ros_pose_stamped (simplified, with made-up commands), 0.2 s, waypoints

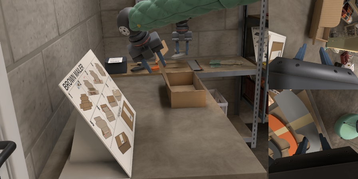R 594 -502 94, 0 0 -100, -98 21 0, 41. L 784 164 197, -38 -43 -82, -91 3 41, 45. Base. Camera 837 1195 463, 3 -95 -32, -100 -1 -6
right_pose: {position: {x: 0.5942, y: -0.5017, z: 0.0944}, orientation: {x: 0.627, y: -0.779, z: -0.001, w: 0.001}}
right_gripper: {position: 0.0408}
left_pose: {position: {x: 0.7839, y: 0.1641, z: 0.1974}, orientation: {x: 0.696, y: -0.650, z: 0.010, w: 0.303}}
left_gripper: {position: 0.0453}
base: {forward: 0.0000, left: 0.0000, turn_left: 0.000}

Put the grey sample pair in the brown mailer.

right_pose: {position: {x: 0.5958, y: -0.4616, z: 0.1059}, orientation: {x: 0.627, y: -0.779, z: 0.000, w: 0.001}}
right_gripper: {position: 0.0312}
left_pose: {position: {x: 0.7836, y: 0.1635, z: 0.1978}, orientation: {x: 0.696, y: -0.650, z: 0.010, w: 0.303}}
base: {forward: 0.0001, left: 0.0001, turn_left: 0.001}
